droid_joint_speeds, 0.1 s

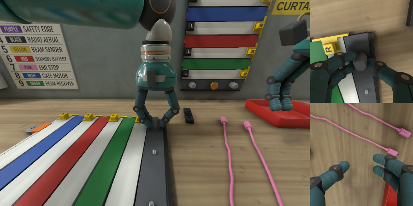R joints 74 80 -55 126 -86 91 -118, 373 -257 965, 0 0 -100, 100 3 0, 40, tips 0 -30 146, 12 28 147, -12 28 147. L joints 91 32 -73 92 -96 87 -26, 445 -4 895, 0 -1 -100, -25 -97 1, 15, tips 0 17 145, 12 -16 146, -12 -15 146. Torso joints 470. Base. Head 0 24. Camera 200 0 1055, 91 0 -41, 0 -100 0

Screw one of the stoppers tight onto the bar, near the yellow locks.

[0.00, 0.00, 0.00, 0.00, 0.00, 0.00, 0.00, 0.68, 0.000, 0.000, 0.000, 0.000, 0.000, 0.000, 0.000, 0.000, 0.000, 0.06, 0.01, -0.06, 0.00, 0.06, -0.03, -2.06, 1.00, 0.000, 0.000, 0.000, 0.000, 0.000, 0.000, 0.000, 0.000, 0.000, 0.000, 0.000, 0.000, 0.00, 0.00, 0.00]
